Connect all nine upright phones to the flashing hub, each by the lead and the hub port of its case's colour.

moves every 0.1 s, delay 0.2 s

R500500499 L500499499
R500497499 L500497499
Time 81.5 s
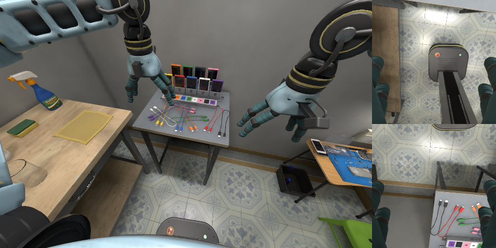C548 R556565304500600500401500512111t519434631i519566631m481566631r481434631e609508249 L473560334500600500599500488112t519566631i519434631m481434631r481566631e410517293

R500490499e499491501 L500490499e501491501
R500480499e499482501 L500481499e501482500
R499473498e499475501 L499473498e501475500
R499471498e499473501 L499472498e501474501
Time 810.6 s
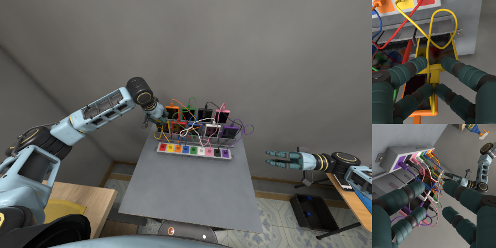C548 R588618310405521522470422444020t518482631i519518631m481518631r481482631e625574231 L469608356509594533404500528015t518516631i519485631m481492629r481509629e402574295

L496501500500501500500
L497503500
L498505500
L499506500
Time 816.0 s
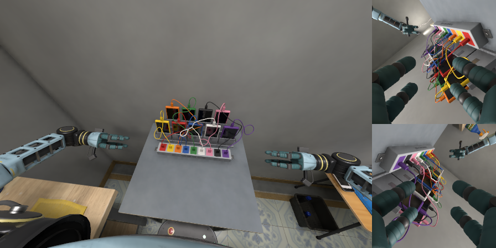C548 R589618311405521522470422444042t518471631i519529631m481529631r481471631e625574231 L430618329598521499483578561042t518529631i519471631m481471631r481529631e379572261

hold
hold
hold
hold
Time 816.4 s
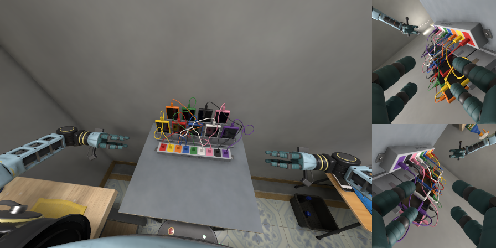C548 R589618311405521522470422444042t518471631i519529631m481529631r481471631e625574231 L430618329598521499483578561042t518529631i519471631m481471631r481529631e379572261

hold
hold
hold
hold
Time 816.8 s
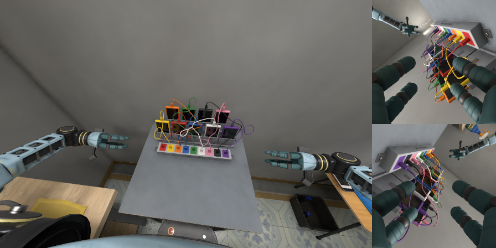C548 R589618311405521522470422444042t518471631i519529631m481529631r481471631e625574231 L430618329598521499483578561042t518529631i519471631m481471631r481529631e379572261

done
